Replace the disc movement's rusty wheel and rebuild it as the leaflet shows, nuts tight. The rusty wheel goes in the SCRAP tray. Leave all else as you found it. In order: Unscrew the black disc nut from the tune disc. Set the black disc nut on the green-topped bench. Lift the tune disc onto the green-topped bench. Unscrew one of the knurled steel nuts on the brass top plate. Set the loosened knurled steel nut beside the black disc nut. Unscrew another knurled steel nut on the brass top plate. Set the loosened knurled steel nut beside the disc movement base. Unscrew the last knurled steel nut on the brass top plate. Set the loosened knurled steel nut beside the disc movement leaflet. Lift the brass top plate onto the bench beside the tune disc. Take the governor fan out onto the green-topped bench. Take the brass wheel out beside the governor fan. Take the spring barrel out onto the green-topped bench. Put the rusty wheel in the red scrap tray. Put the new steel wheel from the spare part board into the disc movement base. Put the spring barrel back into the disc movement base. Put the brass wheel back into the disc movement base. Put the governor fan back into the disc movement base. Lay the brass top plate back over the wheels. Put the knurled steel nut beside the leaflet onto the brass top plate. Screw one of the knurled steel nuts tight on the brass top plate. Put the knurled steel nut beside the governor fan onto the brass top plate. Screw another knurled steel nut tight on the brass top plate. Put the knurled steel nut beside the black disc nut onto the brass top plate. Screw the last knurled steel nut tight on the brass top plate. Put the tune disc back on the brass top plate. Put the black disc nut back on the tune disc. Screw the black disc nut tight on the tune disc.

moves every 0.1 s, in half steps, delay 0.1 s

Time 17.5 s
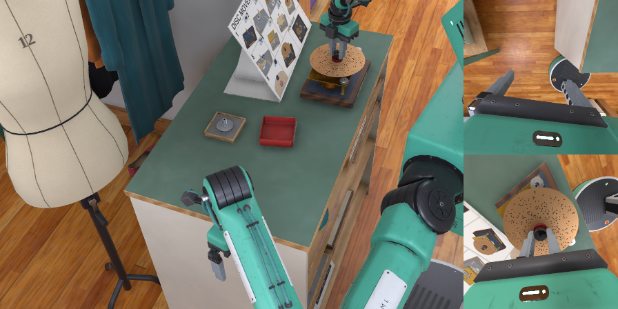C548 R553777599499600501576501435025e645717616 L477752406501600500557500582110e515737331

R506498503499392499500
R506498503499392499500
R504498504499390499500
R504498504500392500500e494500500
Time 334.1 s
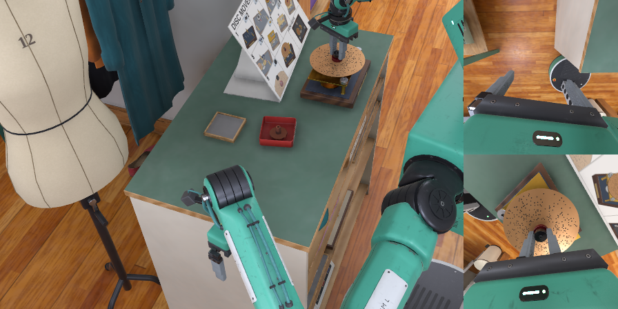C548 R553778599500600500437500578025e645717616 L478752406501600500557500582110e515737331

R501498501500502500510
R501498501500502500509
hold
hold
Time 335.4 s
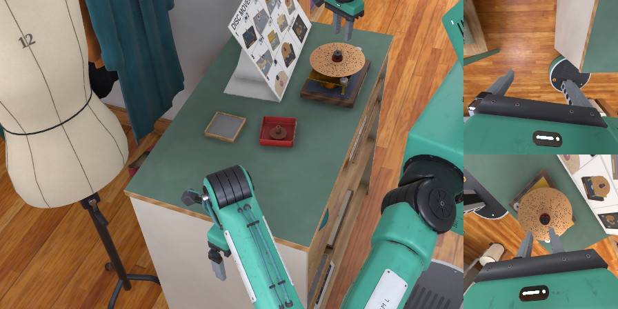C548 R556756596500600500438500578034e647709615 L478752406501600500557500582110e515737331

R528452478
R520470483
hold
R504496499
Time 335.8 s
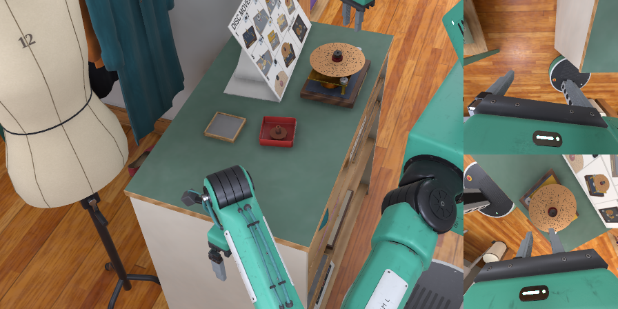C548 R561746591500600500438500578034e651707614 L478752406501600500557500582110e515737331

hold
hold
hold
hold
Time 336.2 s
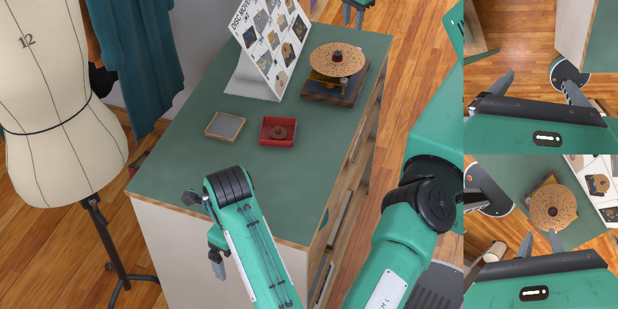C548 R561746591500600500438500578034e651707614 L478752406501600500557500582110e515737331

hold
hold
hold
hold
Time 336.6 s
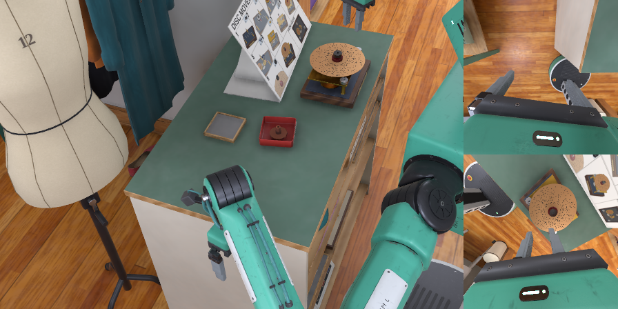C548 R561746592500600500438500578034e651707614 L478752406501600500557500582110e515737331

done
